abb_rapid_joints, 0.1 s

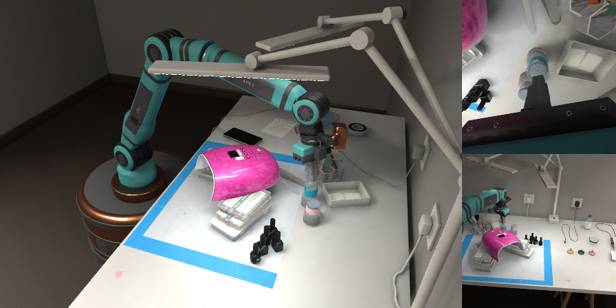R joints -31 24 79 -4 68 26, 811 436 862, 17 2 -99, -12 99 0, 0. Camera 1534 -151 1551, -76 33 -55, 41 91 -2
MoveAbsJ [-31.2,24.1,78.6,-4.3,68.1,25.6], vmax, fine, tool0;
g_MoveTo 0.0;

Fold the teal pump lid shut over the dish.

MoveAbsJ [-30.8,25.4,78.6,-4.3,66.6,25.3], vmax, fine, tool0;
